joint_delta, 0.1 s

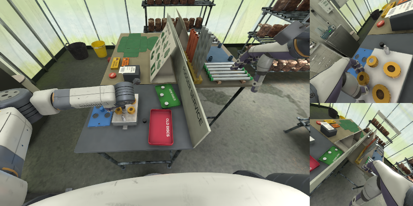R joints 98 89 -64 133 -92 89 -137, 398 -345 311, 0 0 -100, 100 0 0, 96, tips 15 -12 123, 21 106 124, 4 106 125, -13 107 122, -28 104 102. L joints 77 32 -93 116 51 -114 136, 482 151 61, 0 0 -100, -56 -83 0, 45, tips 17 -17 124, 24 -77 125, 6 -78 125, -10 -41 57, -22 -41 52. Torso joints 632. Base. Head -6 52. Camera 125 -8 556, 61 -6 -79, -10 -99 0

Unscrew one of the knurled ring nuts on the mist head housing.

L500500501500500500499503t498501500i500499500m501500500r500501506l501501505 B500500500
